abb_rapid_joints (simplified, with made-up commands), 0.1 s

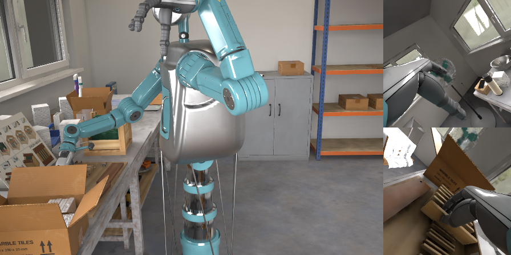R joints 42 9 -39 54 75 -54 -67, 527 -26 61, 7 22 -97, 27 93 23, 4, tips 15 38 124, 23 57 125, 6 57 125. L joints -47 76 128 127 65 -115 38, 215 563 631, 40 32 -86, -57 -64 -51, 96, tips 15 12 123, 21 -106 124, 4 -106 125. Torso joints 409. Base. Camera 296 1397 666, -19 -94 -27, -98 20 -3
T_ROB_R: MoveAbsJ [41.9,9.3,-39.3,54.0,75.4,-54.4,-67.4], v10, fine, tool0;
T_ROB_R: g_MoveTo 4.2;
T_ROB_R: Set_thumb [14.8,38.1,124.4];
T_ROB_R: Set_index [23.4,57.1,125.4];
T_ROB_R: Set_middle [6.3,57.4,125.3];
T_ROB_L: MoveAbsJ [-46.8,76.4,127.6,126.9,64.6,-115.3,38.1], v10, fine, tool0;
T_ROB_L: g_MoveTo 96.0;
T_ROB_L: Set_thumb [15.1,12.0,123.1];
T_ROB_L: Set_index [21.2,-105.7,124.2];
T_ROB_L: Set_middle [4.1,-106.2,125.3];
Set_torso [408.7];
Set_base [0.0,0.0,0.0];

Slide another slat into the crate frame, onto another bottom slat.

T_ROB_R: MoveAbsJ [45.6,9.2,-44.1,56.9,67.5,-57.8,-55.7], v200, fine, tool0;
T_ROB_R: g_MoveTo 0.0;
T_ROB_R: Set_thumb [15.9,51.1,119.5];
T_ROB_R: Set_index [22.1,50.2,122.9];
T_ROB_R: Set_middle [5.9,51.7,122.5];
T_ROB_L: Set_thumb [15.1,11.9,123.1];
Set_base [-0.1,-0.1,0.0];
